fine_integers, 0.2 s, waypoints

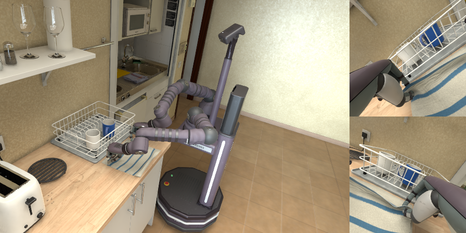R 354 503 45, 29 27 -92, 95 0 30, 0, tips 10 35 139, 15 46 142, 7 37 66, -9 36 58, -23 35 52. L 356 719 37, 34 2 -94, -94 0 -34, 0, tips 13 -34 140, 15 -45 142, 7 -37 66, -10 -37 57, -23 -35 52. Camera -257 1586 933, 28 -83 -48, -91 -39 15
35433,50339,4502,21188,22008,6329,0,995,3523,13945,1548,4553,14160,730,3712,6567,-910,3629,5762,-2333,3523,5157,35562,71870,3723,-20286,20257,-3380,0,1258,-3424,13991,1505,-4483,14187,711,-3726,6572,-970,-3666,5748,-2326,-3538,5159

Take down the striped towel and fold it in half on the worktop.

35481,50324,4418,21187,22003,6331,0,1683,5093,13348,1887,2767,13197,716,3675,6624,-908,3567,5801,-2336,3512,5175,35566,71870,3723,-20283,20254,-3388,0,1703,-5228,13378,1838,-2653,13235,699,-3684,6552,-974,-3673,5750,-2328,-3517,5223
